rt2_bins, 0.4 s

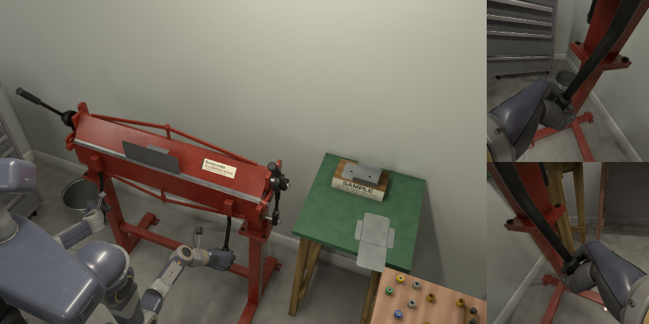R 578 -288 525, 72 7 -69, 8 -100 -2, 0, tips 13 31 123, 20 45 122, 5 47 121, -12 49 120, -28 62 109. L 579 284 526, 72 -7 -69, -8 -100 3, 0, tips 14 -32 124, 19 -46 121, 4 -47 121, -13 -52 120, -28 -64 110. Base. Camera -290 -723 1945, 66 28 -69, 39 -92 0

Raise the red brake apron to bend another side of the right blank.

0 129 128 128 128 128 128 254 128 130 129 128 129 128 128 128 128 128 128 128 128 128 128 129 128 128 129 127 126 252 128 128 128 128 124 130 128 128 128 128 128 128 129 129 127 128 128 128
